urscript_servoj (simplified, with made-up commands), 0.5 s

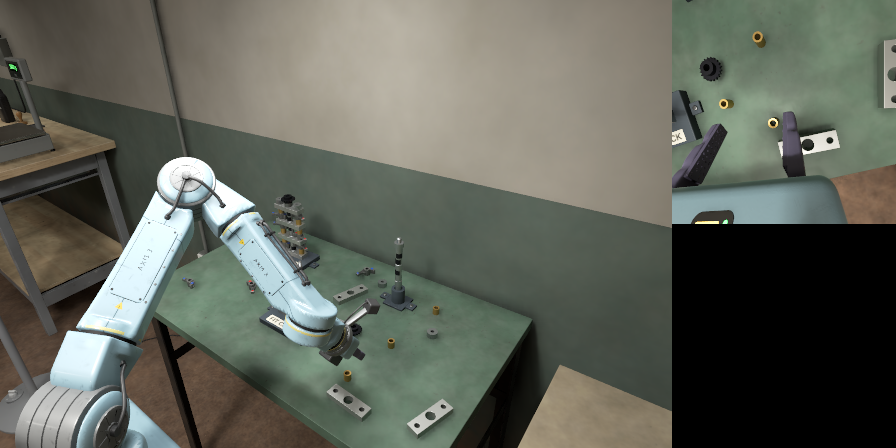R joints -26 55 -66 131 -44 -66 -93, 520 -158 92, 57 -8 -81, -14 -99 0, 69. Torso joints 493. Base. Camera -26 -592 767, 67 58 -47, 63 -77 -5
servoj([-0.4530, 0.9641, -1.1546, 2.2909, -0.7615, -1.1513, -1.6196])
rq_move(10)
set_torso([0.493])
set_base([0.000, 0.000, 0.0000])

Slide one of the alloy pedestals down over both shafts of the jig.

servoj([-0.1155, 1.0346, -1.1236, 2.1516, -0.7797, -1.2584, -1.6176])
set_torso([0.492])
